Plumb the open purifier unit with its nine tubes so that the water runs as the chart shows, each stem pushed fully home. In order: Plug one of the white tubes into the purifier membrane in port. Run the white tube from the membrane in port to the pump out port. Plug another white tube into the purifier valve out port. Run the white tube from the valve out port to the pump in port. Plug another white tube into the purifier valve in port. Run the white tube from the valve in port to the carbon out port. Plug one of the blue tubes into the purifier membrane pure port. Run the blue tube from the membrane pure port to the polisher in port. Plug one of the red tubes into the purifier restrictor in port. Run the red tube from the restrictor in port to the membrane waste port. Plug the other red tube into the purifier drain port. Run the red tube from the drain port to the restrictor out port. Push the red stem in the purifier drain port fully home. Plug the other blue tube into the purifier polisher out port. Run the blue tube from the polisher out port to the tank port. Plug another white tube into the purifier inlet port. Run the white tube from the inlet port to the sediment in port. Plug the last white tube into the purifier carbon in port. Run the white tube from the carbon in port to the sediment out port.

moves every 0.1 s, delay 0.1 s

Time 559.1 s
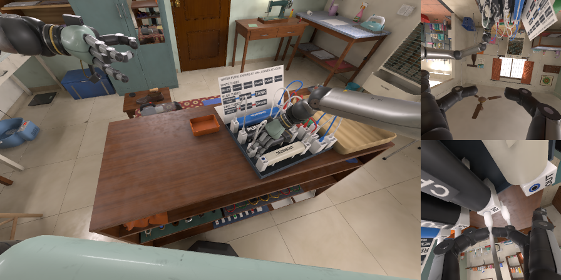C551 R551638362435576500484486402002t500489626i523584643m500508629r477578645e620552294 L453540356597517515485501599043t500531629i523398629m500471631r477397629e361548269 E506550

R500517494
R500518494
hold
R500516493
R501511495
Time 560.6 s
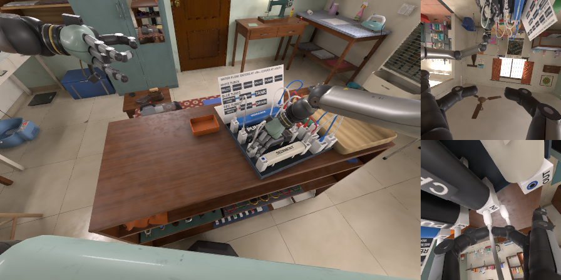C551 R550636361436577498483484403002t500488629i523584643m500508631r477578645e619551292 L453540356597517515485501599043t500531629i523398629m500471631r477397629e361548267 E506550

Rt500508496i500505497m500487493r500499500
Rt500505497m500490495r500499501
Rt500506497
Rt500507496m500488494
Rm500488493r500500499
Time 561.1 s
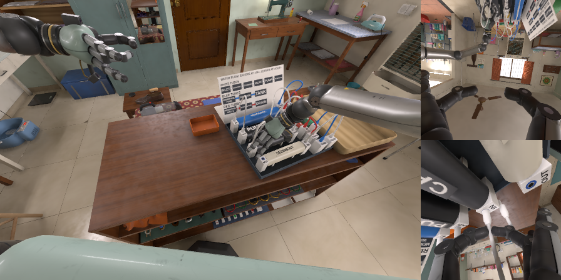C551 R550636361436577498483484403002t500488630i523588641m500507631r477577646e619551292 L452540355597517515485501599043t500531629i523398629m500471631r477397629e361548267 E506550

Rt500504497i500504497m500493495r500507496
Rt500496498i500508494m500504498r500517490
Rt500491499i500514489m500512499r500520488
Rt500491500i500514489m500513500r500517489
Rt500492500m500510500r500512491
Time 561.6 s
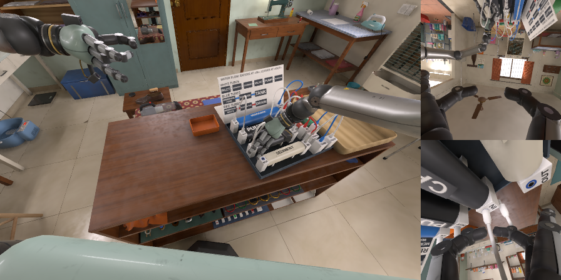C551 R550636361436576498484484403016t500482629i523597634m500516630r477596635e619551292 L452540355597517515485501599043t500531629i523398629m500471631r477397629e361548267 E506550

Rt500496500i500504497m500504500
Rt500499500i500502498m500501500
R503500499
R510497498500501500500
R517493497500502500500e506493494
